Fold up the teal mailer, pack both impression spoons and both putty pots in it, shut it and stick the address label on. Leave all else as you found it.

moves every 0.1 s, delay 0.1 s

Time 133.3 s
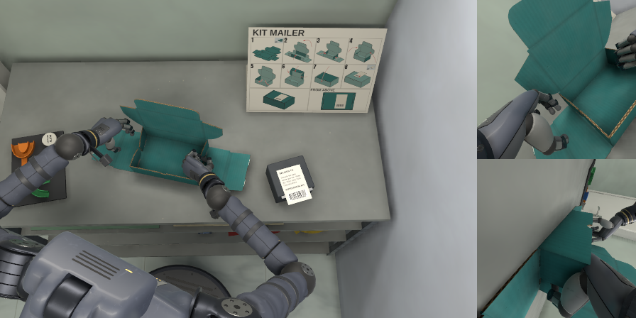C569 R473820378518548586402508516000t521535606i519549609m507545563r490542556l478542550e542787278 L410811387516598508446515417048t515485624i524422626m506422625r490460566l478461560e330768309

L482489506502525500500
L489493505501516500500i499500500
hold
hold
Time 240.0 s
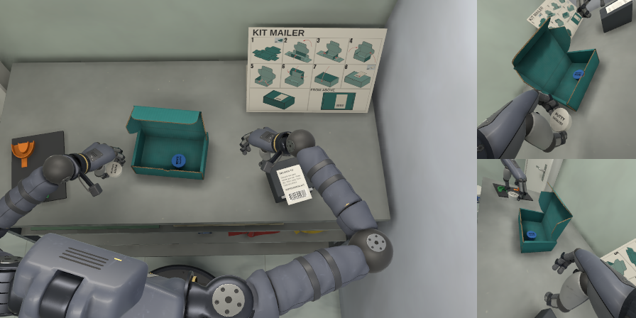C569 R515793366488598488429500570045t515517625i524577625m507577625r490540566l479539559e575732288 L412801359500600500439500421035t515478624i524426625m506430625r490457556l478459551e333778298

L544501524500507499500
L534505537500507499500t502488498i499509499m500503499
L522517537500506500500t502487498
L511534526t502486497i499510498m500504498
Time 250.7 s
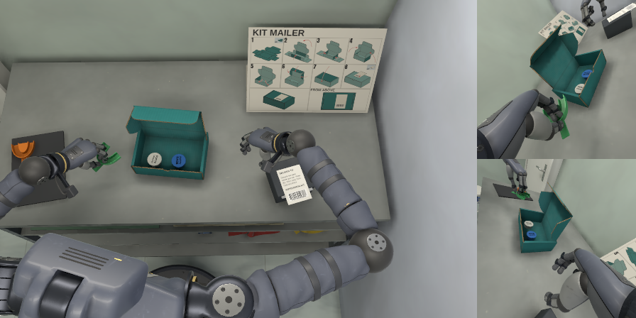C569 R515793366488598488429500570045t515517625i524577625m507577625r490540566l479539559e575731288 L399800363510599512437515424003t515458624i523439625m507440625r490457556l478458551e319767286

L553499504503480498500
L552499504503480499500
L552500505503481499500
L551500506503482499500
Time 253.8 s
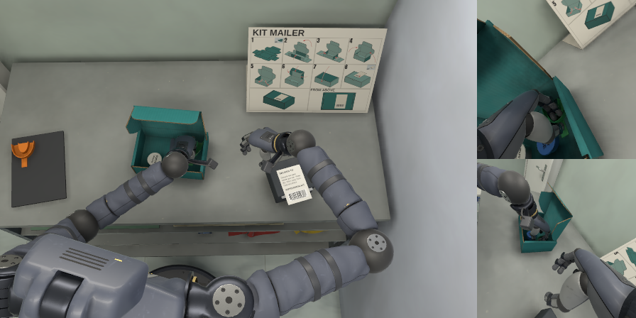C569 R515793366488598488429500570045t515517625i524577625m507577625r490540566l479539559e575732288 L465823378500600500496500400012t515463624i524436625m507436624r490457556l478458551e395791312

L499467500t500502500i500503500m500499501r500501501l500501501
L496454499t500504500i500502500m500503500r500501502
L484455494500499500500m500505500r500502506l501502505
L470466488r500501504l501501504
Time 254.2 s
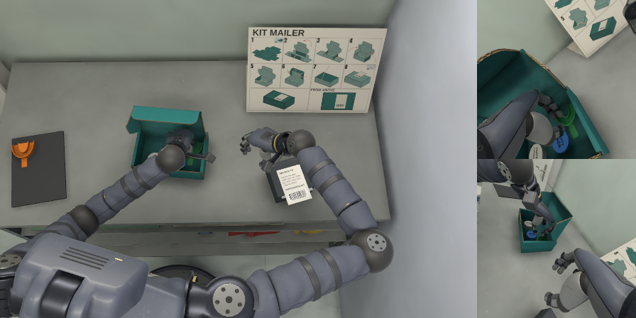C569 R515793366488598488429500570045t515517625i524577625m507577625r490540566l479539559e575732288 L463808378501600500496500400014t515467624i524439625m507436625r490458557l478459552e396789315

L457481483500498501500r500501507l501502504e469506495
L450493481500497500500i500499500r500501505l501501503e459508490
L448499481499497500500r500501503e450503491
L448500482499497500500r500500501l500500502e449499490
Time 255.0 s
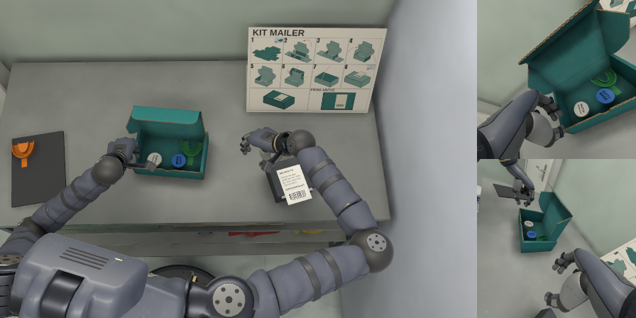C569 R515793366487598488429500570045t515517625i524577625m507577625r490540566l479539559e575731288 L422800366500600500504500400015t515468624i524438625m507438625r490460566l479461559e363791307

L445501501500497501500
L446502502500497501500
L446503504500497500500
L446505505500497500500
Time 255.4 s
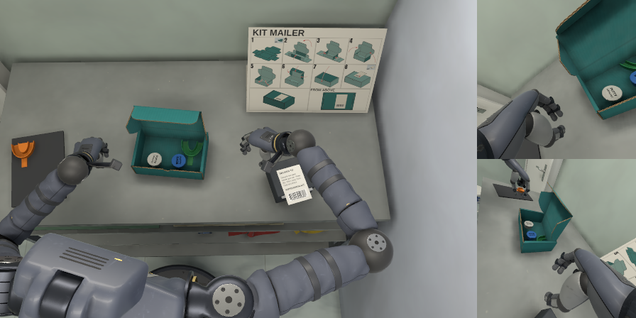C569 R515793366487598488429500570045t515517625i524577625m507577625r490540566l479539559e575732288 L398801366500600500508500400015t515468624i524438625m507438625r490460566l478461560e344787297

L446506506500497500500e470485473
L446507507500497500500
L446507507500497500500
L447506507500497500500
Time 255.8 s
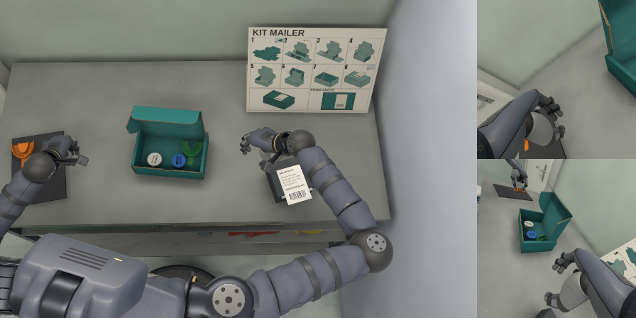C569 R515793366487598488429500570045t515517625i524577625m507577625r490540566l479539559e575732288 L374804369500600500512500401015t515468624i524438625m507438625r490460566l478461560e330780286

L447506507500497500500
L446507507500497501500
L446507507500496501500
L447507507500496500500
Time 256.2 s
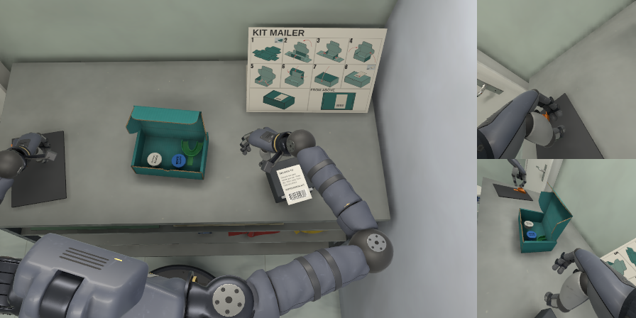C569 R515793366487598488429500570045t515517625i524577625m507577625r490540566l479539559e575732288 L351807372500600500517500401015t515468624i524438625m507438625r490460566l478461560e320771277

L447507506500497500500
L450506506500497501500
L468503504
hold
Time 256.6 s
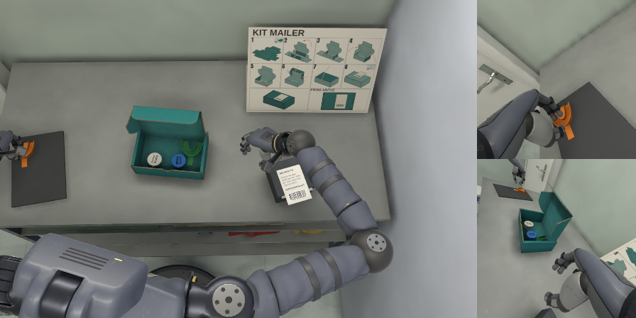C569 R515793366488598488429500570045t515517625i524577625m507577625r490540566l479539559e575732288 L329810375500600499522499402015t515468624i524438625m507438625r490460566l478461560e316765273

L500500500501500500500
hold
hold
hold
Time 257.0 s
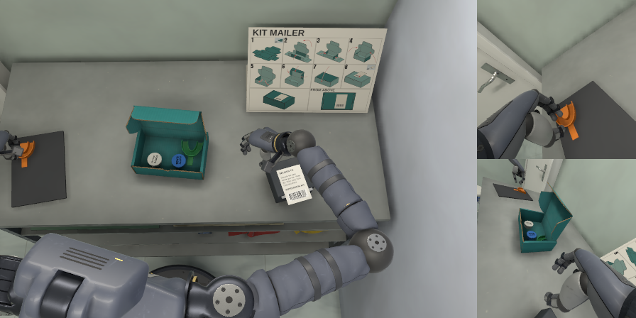C569 R515793366488598488429500570045t515517625i524577625m507577625r490540566l479539559e575732288 L329810375500600500522500402015t515468624i524438625m507438625r490460566l478461560e315765272

hold
L500513500500501500500
L500524500
L500526499
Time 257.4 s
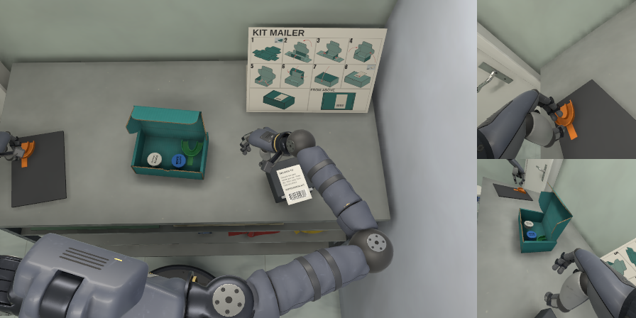C569 R515793366488598488429500570045t515517625i524577625m507577625r490540566l479539559e575732288 L329813375500600500521500402015t515468624i524438625m507438625r490460566l478461560e316765272

L500521500
L499515500
L500509500
L500505499
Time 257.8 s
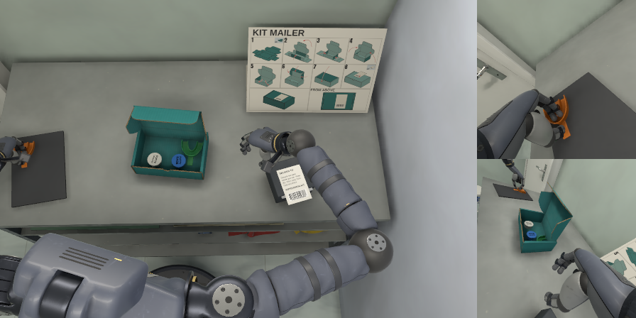C569 R515793366488598488429500570045t515517625i524577625m507577625r490540566l479539559e575732288 L328821375500600500521500402015t515468624i524438625m507438625r490460566l478461560e318769272

hold
Lm500499501
L500502500
Lt500497500i500503500m500498501
Li500504500
Lt500497500i500504500
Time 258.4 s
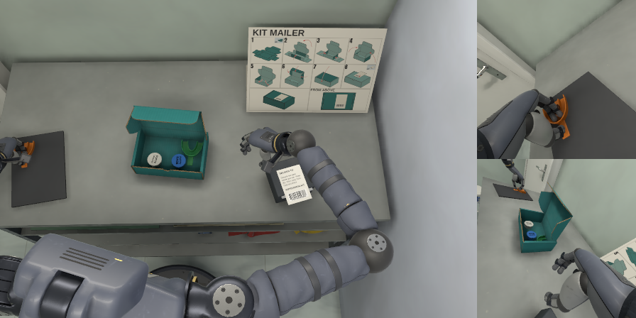C569 R515793366488598488429500570045t515517625i524577625m507577625r490540566l479539559e575732288 L328822375500600501521501402013t515467624i524439625m506439625r490460566l478461560e319770271

Lt500497501i500499500m500498501
Lt500497501
Lt500496500
Lt500494500
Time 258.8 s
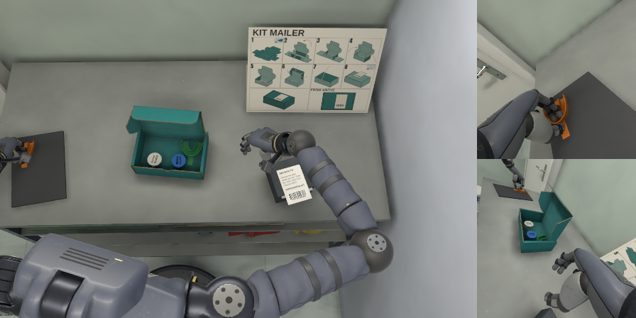C569 R515793366488598488429500570045t515517625i524577625m507577625r490540566l479539559e575732288 L328822375500600501521501402009t515464625i524439625m506439625r490460566l478461560e319770272

Lm500499501
Lt500496498i500503499m500501500r500500499
Lt501493497i499505499m500503499r500500497l500500498
L500501500t501491495i499506498m500505498l501500497
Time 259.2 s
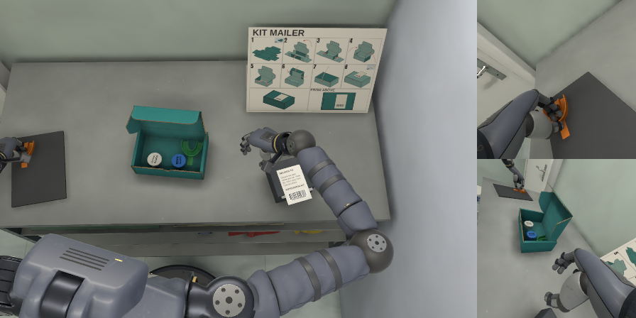C569 R515793366488598488429500570045t515517625i524577625m507577625r490540566l479539559e575732288 L328822375500600501521501402005t515459625i524439625m506439625r490460566l478461560e319770271

L500497500t501491496r500500497
L501489499501500500500t501490497r500500497l501499498
L502470498509500502500t500493499i500502500m500502500r500500497l501500498
L507455496516501504500t500494498r500500497l500500498
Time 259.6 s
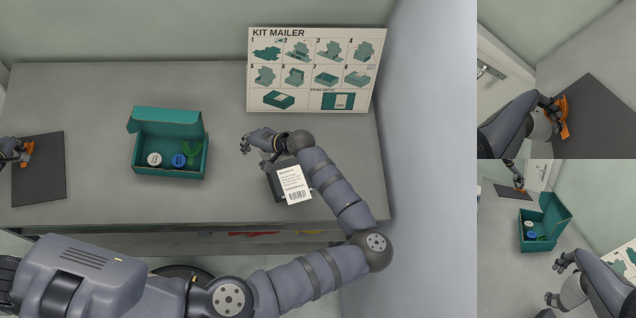C569 R515793366488598488429500570045t515517625i524577625m507577625r490540566l479539559e575732288 L329820375500600501521501402003t515459624i523441625m507440624r490460562l479460556e318769271

L523459494515501503500t501493497i500503499m499504498r500500497l500500498
L540472492510501502500t501492497i499504499m499505498l500500498
L551486493505502501500t501491497i499505499r500499498l500499498
L555495494l500499498
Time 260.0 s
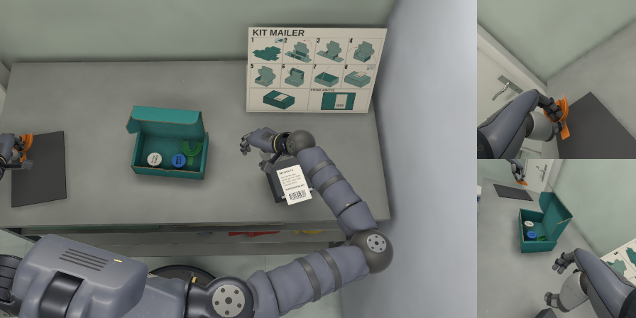C569 R515793366488598488429500570045t515517625i524577625m507577625r490540566l479539559e575732288 L338804373496598521519521404004t515459624i524440625m506440624r490460559l479460554e319771263

L556498494500502500500r500499498
L556497493m500505498r499499499l500499499
L555497493500502500500l500499499
L555498493500502499500r500498499e524521520
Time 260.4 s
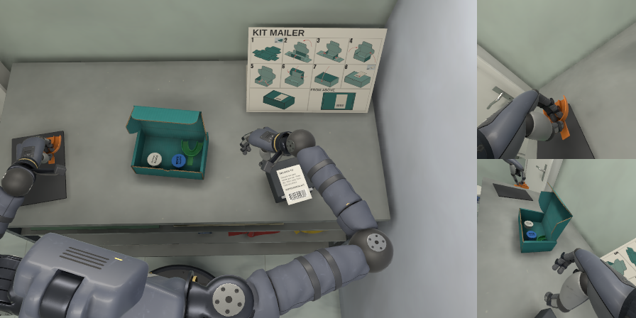C569 R515793367488598487429500570045t515517625i524577625m507577625r490540566l479539559e575732288 L359802371496597522517523404003t515459624i523441626m506440625r490459557l478459552e328781268

L556498493499502499500e528521521
L556498493499502500500
L556498493500503500500
L552498493
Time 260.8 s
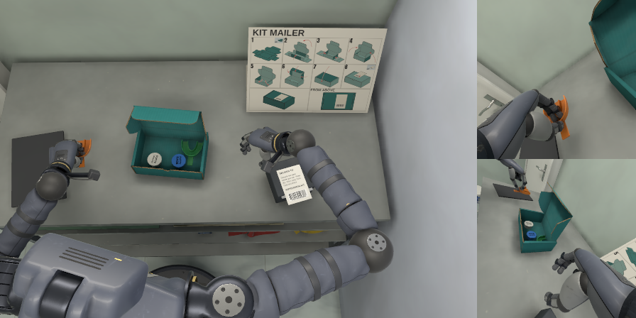C569 R515793366488598488429500570045t515517625i524577625m507577625r490540566l479539559e575731288 L383801368497597522515522404003t515459624i523441626m506441624r490457556l478458551e340790277

L532498495
hold
L500500500t500492497i500504498m500504498
Lt500494498i500503499m500503499
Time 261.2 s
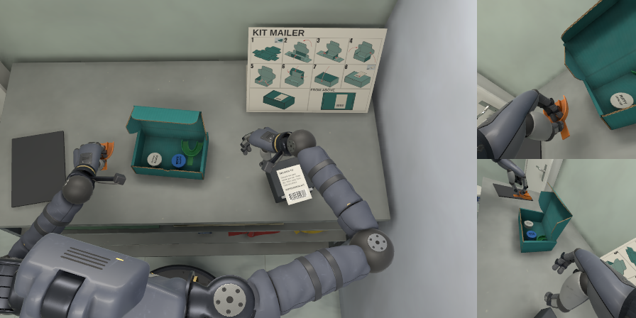C569 R515794366487598488429500570045t515517625i524577625m507577625r490540566l479539559e575731288 L401800366497597522512523403003t515459624i523441626m506441624r490457556l478458551e351796282

L503501500
L523501500500501500500
L544500500500502500500
L554500500500502500500e541510521
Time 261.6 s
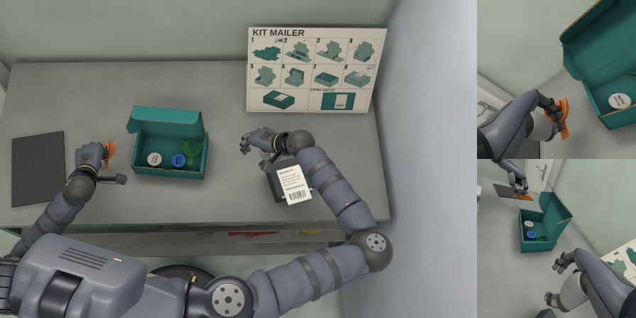C569 R515793366488598488429500570045t515517625i524577625m507577625r490540566l479539559e575731288 L404801366498597522512523403004t515459624i524441625m507440625r490457556l478458551e354797284

L555500501500502500500e542507521
L553500506500503500500t500493498e541503521
L551500513500505500500t501491497i499504498m499504498e537498523
L545503524499507500500t501490497m499505498e521489535
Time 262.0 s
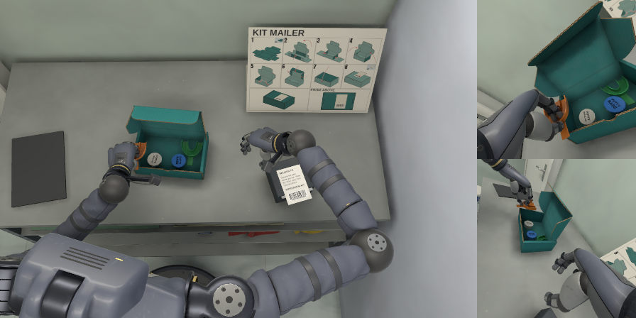C569 R515793366488598488429500570045t515517625i524577625m507577625r490540566l479539559e575732288 L427801367498597522508522403004t515459624i524441625m507440625r490457556l478458551e372800293

L538509532498509499500e506482543
L524526528493507499500e501486530
L512541518489504499500e504494512
L504541508487502499500
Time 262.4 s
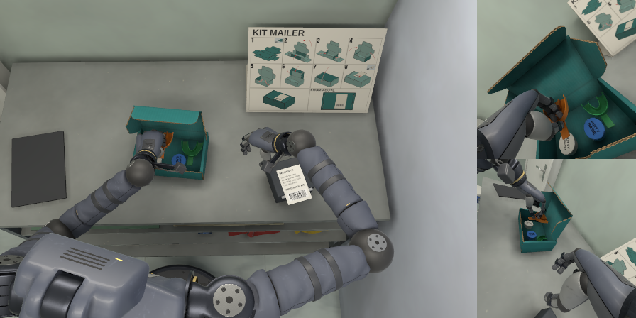C569 R515794367488598488429500570045t515517625i524577625m507577625r490540566l479539559e575732288 L444806378500598518498518402003t515459624i523440625m506441625r490457556l478458551e379794307

L500534503487500500500
L499525501491500500500
L499517500
L499510500t500493497i500504499
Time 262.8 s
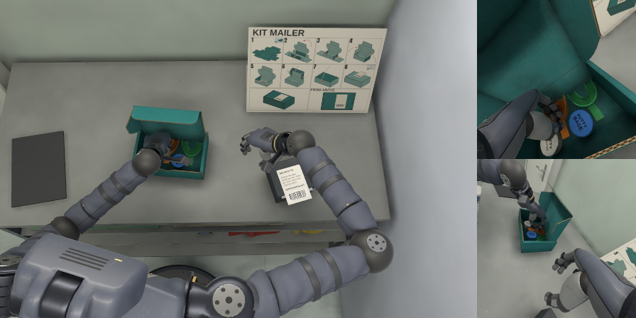C569 R515793366488598488429500570045t515517625i524577625m507577625r490540566l479539559e575731288 L445821380500600500497500400003t515459624i523440625m506440625r490457556l478458551e381794308

Lt500495498i500503500m500503499
L499502499t500492497i500503499m500503499
Lt500491497
Lt500493498
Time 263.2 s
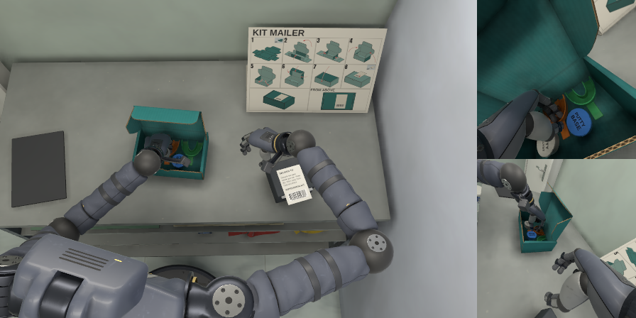C569 R515793366488598488429500570045t515517625i524577625m507577625r490540566l479539559e575732288 L445823380500600500496500400004t515460624i524441625m506441624r490457556l478458551e381794307

Lt500498499i500501500m500501500
Lt500501500i500499500m500499500
Lt500502500i500498500m500497500
Lt500503500i500496500m500496500
Lt500503500
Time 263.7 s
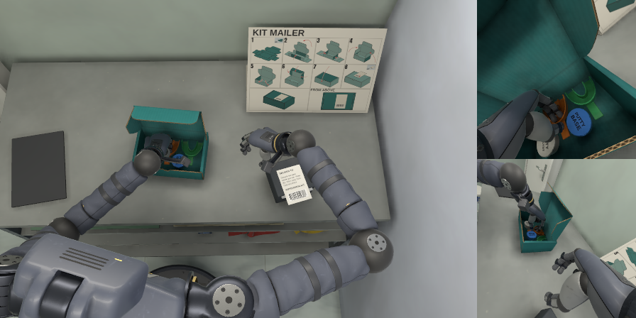C569 R515793366488598488429500570045t515517625i524577625m507577625r490540566l479539559e575732288 L445823380500600500497500400006t515461624i524439625m506441624r490457556l478458551e381795307

Lt500503500m500496501
Lt500503500m500496501
L499501500
L499495500
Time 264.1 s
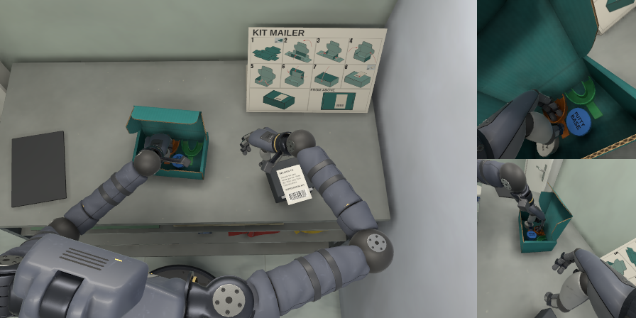C569 R515793366488598488429500570045t515517625i524577625m507577625r490540566l479539559e575732288 L445823379500600500496500400012t515464624i524437625m506438623r490457556l478458551e381795307

L499486500m500497501
L500472500m500500501e499493512
L499462500t500503500i500502500m500503500r500501502l500501501e494486522
L495457499500501500500m500503500r500502506l501502505e487480528
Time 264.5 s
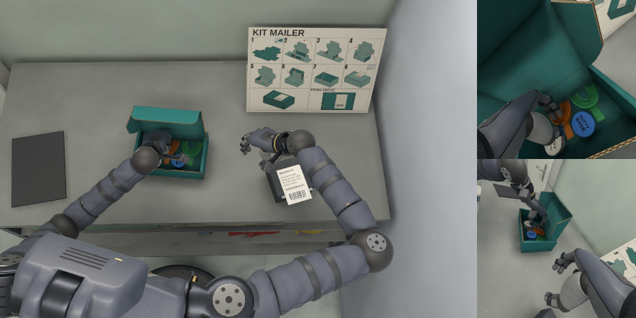C569 R515793366488598488429500570045t515517625i524577625m507577625r490540566l479539559e575732288 L445815379500600500497500400014t515465624i524436625m506436625r490457556l478458551e381793310

L489457498499504499500r500501504l500502504e481479525
L474469496498511498500r500501502l500501506e466486511
L460483494498518497500r500502503l500501504e451492495
L451494492498521497500r500502504l501500503e442493484
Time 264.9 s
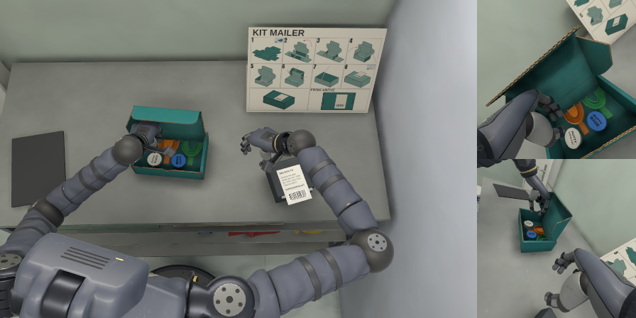C569 R515794366487598487429500570045t515517625i524577625m507577625r490540566l479539559e575732288 L438800378502600499485499401015t515468624i524438625m506438625r490459561l478461557e372786319

L449498492498521497500e441489479
L450500492497521497500l501500501
L451500492497522496500r500499501l500500501
L451500492498522496500
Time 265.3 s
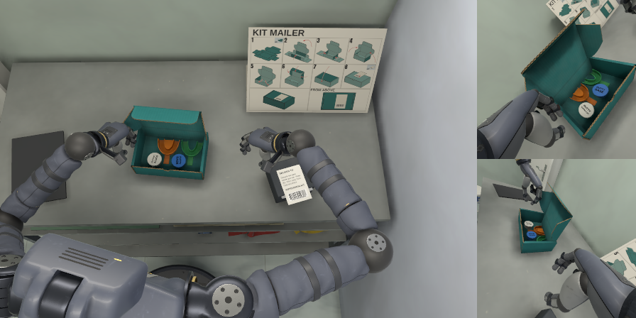C569 R515793366488598488429500570045t515517625i524577625m507577625r490540566l479539559e575732288 L416799374505600495455497411015t515468624i524438625m506438625r490461565l479461559e347781311

L451499493498522497500r500499501
L456499495497523497500
L467498499497524496500
L495497507497524496500
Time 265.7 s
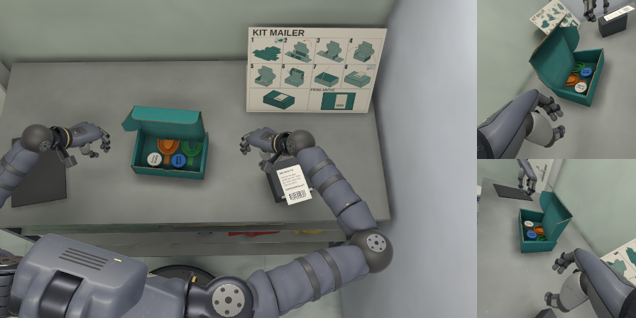C569 R515793366488598488429500570045t515517625i524577625m507577625r490540566l479539559e575732288 L397798372507599489428498431015t515468624i524438625m506438625r491460566l479461560e329771301

L520496513498522496500
L522498510499514498500
L510499504
hold
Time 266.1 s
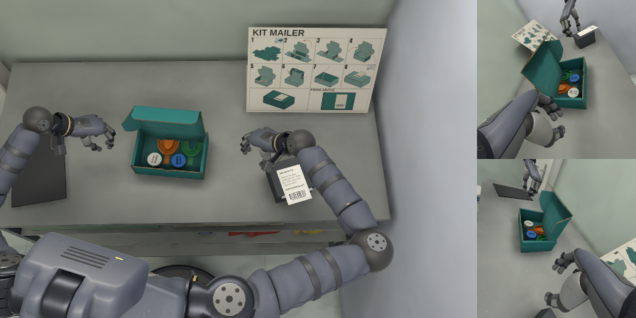C569 R516794367487598487429500570045t515517625i524577625m507577625r490540566l479539559e575732288 L402797375508599485412500452015t515468624i524438625m506438625r491460566l479461560e333770309

hold
hold
hold
hold
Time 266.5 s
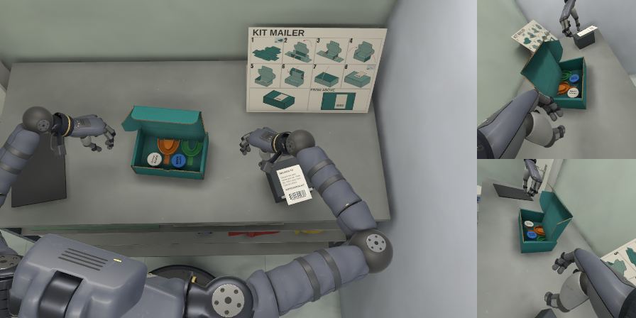C569 R515793366488598488429500570045t515517625i524577625m507577625r490540566l479539559e575732288 L401797375508599485412500452015t515468624i524438625m506438625r491460566l479461560e334770309

L501500500
hold
hold
hold
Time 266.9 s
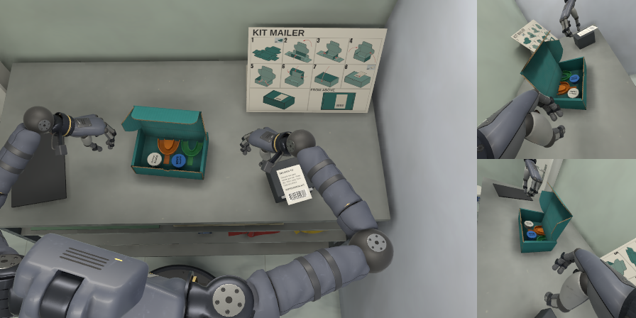C569 R515793366488598488429500570045t515517625i524577625m507577625r490540566l479539559e575732288 L402797375508599485412500452015t515468624i524438625m506438625r491460566l479461560e334771309

hold
Lt500501501i500498501
L500500500t500510502i499487503m500506496
Lt500526503i498472503m499518477
Lt500536500i495465499m500519459
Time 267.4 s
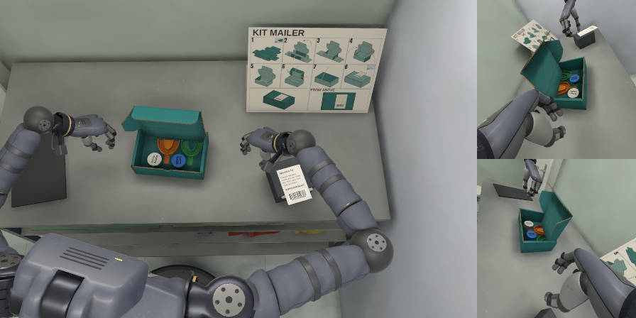C569 R515793366488598488429500570045t515517625i524577625m507577625r490540566l479539559e575732288 L402797375508599485412500452019t515471625i524434627m506440624r491460566l479461560e334771309

Lt501532496i493472495m500508461
Li494485496m501501479
Lm501500493
Lt500503499m501499496
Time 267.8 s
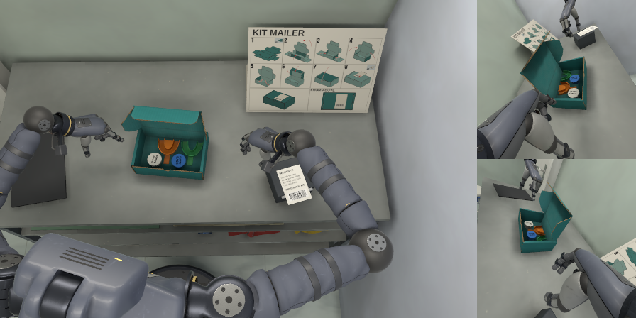C569 R515793366488598488429500570045t515517625i524577625m507577625r490540566l479539559e575732288 L402797375508599485412500452067t515509624i517398625m506457579r491460566l479461560e334771309

hold
Lm500499498
hold
R501500500t500497500i500502500m500503500 L499500500500500499500t499494501i499506501
R518495498501500501500t500489500i500511500m500511500 L486494500504502496500t499490502i499510502
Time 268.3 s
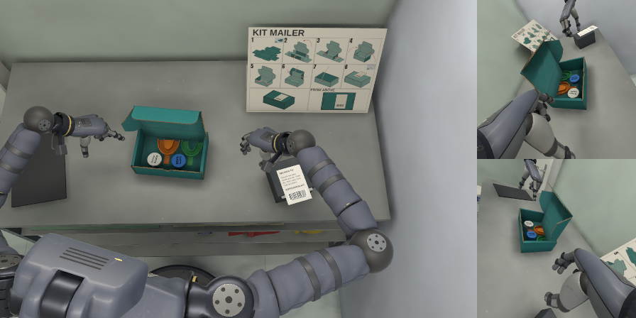C569 R515793366488598488429500570045t515517625i524577625m507577625r490540566l479539559e575732288 L402797375508599485412500452071t515512623i516395624m506456575r491460566l479461560e334771309

R537489497502500503500t500485500i500515500m500515500 L469487501509505492500t500491501i500509501
R528485504504500506500 L464481502514506488500t500494500i500506500
R503483514504499507500e499499503 L470479504516507486500t500496500i500503500
R478486522504498506500e493500520 L489481509516507486500t500492501i500507501m500500499l500500499
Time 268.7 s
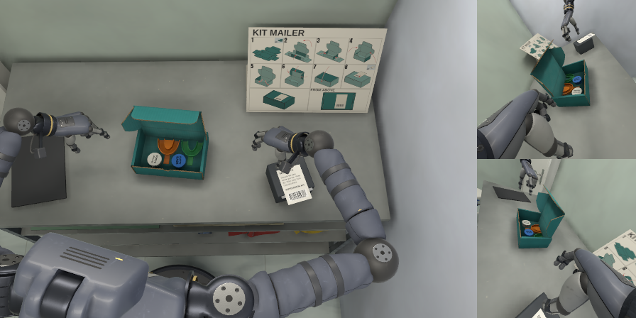C569 R525790367483598491429494570072t515503625i524591625m507591625r490540566l479539559e577731282 L392792376518598497411515458055t515501624i515406625m506456575r491460566l479461560e327769302

R462490526503499505500e490503525 L511483514515507486500t500498500i500501500m499500500l500501500
R455493526502499505500e487505529 L527484516514507487500
R455492525503500505500e485503531 L534484515513506488500
R455491524503500505500 L537484514513506488500m501500500
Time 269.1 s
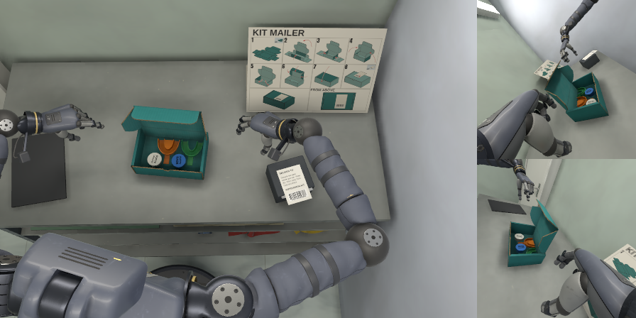C569 R511785377475597495428485568076t515501625i524592625m507592625r490540566l479539559e572732293 L395784382539591516413542474050t515498624i515409626m506456574r491460566l478461560e329773300

R454491524503499504500 L537484514513506488500l500499500
R454492524503499504500 L535486515513506488500
R455492524503500505500 L535487515513506489500
R470495516502500503500e484500520 L524491510509503492500
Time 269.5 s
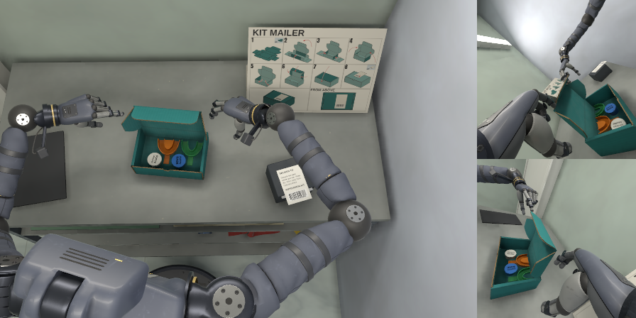C569 R491781388469595498429478566076t515501625i524592625m507592625r490540566l479539559e564734306 L411777389556578528420560491051t515498624i515408625m507456574r491460566l478461560e341780307

R488498506 L510495503
hold
hold
hold
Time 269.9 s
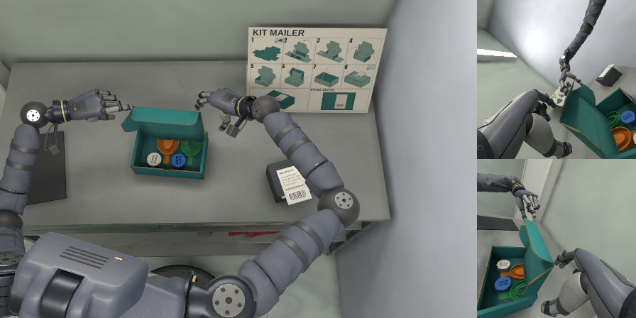C569 R483780392466594500429475566076t515501625i524592625m507592625r490540566l479539559e560734311 L418774392562572532425566499051t515498624i515408625m507456574r491460566l478461560e347782309

hold
hold
R500500501 L499500500
hold
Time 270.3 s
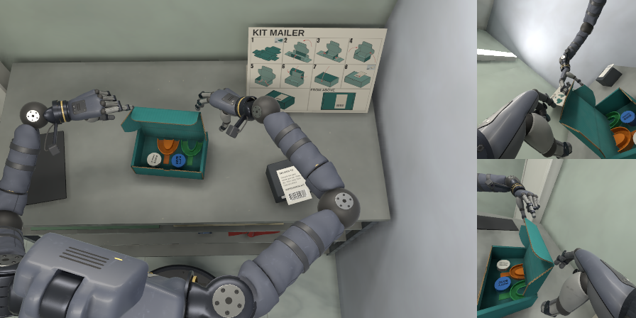C569 R483780392466594500429475566076t515501625i524592625m507592625r490540566l479539559e560734311 L418774392562572532425566498051t515498624i515408625m507456574r491460566l478461560e347782309

hold
hold
R491501500 L509502498
R481503500 L519503496
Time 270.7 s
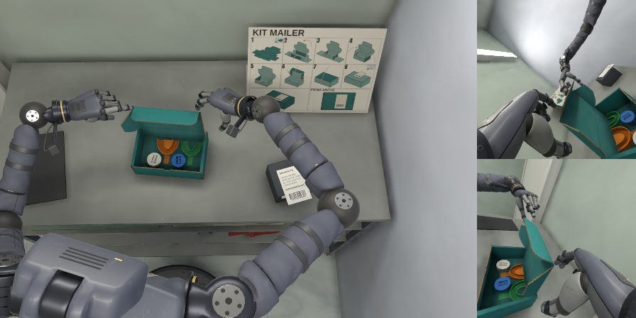C569 R483780392466594500429475566076t515501625i524592625m507592625r490540566l479539559e560734311 L418774392562572532425566498051t515498624i515408625m507456574r491460566l478461560e347782309

R476504500 L523504495501501500500
R476504500 L522504495
R476504499501500501500 L522504495
R477504496502498501500 L520505492502500500500
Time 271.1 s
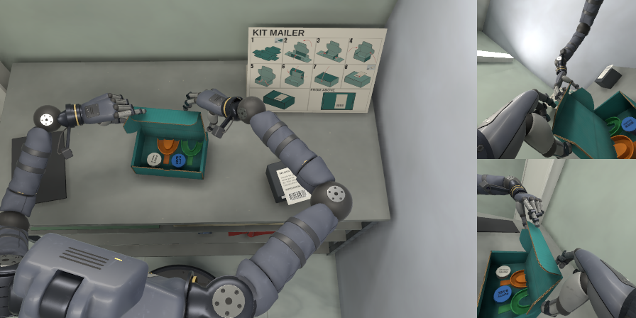C569 R474781393466594500429475566076t515501625i524592625m507592625r490540566l479539559e556734315 L426776390562572532424566500051t515499624i515408625m507456574r491460566l478461560e350784309

R485508481510493503500e506509492 L512512476512505500500
R492512466518488505500 L501520461521510499500
R498516463518488505500t501501500 L495524459523512499500
R500518469515489504500 L494525467521512501500m499500500
